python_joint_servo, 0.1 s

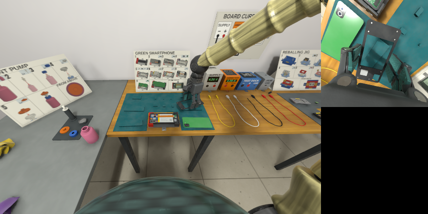R joints 154 21 16 119 -38 -45 107, 632 -217 889, 1 0 -100, 95 30 0, 74. Torso joints 466. Head -3 43. Camera 132 -5 1320, 73 -4 -68, -5 -100 0
arm.servo_j([2.682, 0.373, 0.279, 2.078, -0.665, -0.794, 1.871])
arm.gripper.move(0.074)
torso.move(0.466)
head.move(-0.052, 0.750)

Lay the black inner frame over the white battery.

arm.servo_j([2.659, 0.427, 0.374, 2.106, -0.759, -0.840, 1.620])
arm.gripper.move(0.069)
